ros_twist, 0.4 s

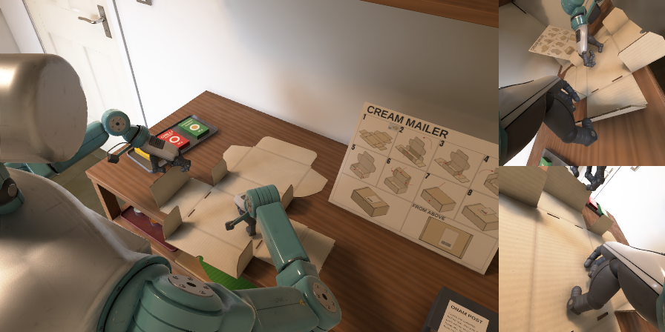R 501 -46 -1, 0 0 -100, 65 76 0, 29, tips 16 16 107, 16 78 107, 6 44 74. L 515 203 73, 17 -3 -98, -39 91 -10, 26, tips 17 -19 106, 16 -78 107, 6 -44 74. Base. Camera -75 -425 847, 63 39 -68, 50 -86 -3

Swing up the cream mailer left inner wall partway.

right_twist: {linear: {x: 0.000, y: 0.000, z: 0.000}, angular: {x: 0.00, y: 0.00, z: 0.00}}
right_gripper: {position: 0.030}
right_thumb: {thumb_x: 0.000, thumb_y: 0.000, thumb_z: 0.000}
right_index: {index_x: 0.000, index_y: 0.000, index_z: 0.000}
right_middle: {middle_x: 0.000, middle_y: 0.000, middle_z: 0.000}
left_twist: {linear: {x: -0.001, y: -0.088, z: -0.002}, angular: {x: 0.00, y: 0.00, z: 0.00}}
left_gripper: {position: 0.027}
left_thumb: {thumb_x: -0.002, thumb_y: 0.004, thumb_z: 0.001}
left_index: {index_x: 0.000, index_y: 0.000, index_z: 0.000}
left_middle: {middle_x: 0.000, middle_y: 0.000, middle_z: 0.000}
cmd_vel: {linear: {x: 0.000, y: 0.000}, angular: {z: 0.000}}
